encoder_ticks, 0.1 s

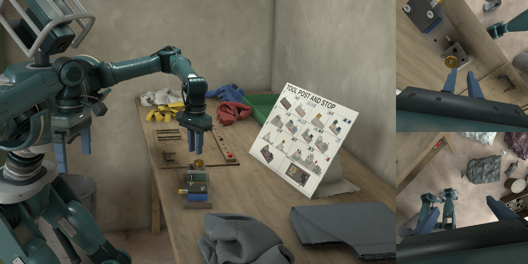R joints 135 81 -102 127 -64 111 -130, 289 -331 1059, 0 0 -100, 0 -100 0, 110. L joints 102 41 -103 103 -82 84 -62, 455 165 915, 0 0 -100, -84 54 0, 24. Torso joints 329. Base. Camera 857 -1369 1519, -24 92 -32, 97 25 0
3585,2972,891,3496,1325,3316,573,110,3214,2510,882,3221,1118,3003,1348,24,329,0,0,2048

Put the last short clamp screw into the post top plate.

3586,2972,891,3496,1325,3316,574,110,3219,2606,876,3231,1108,3016,1362,24,329,0,0,2048
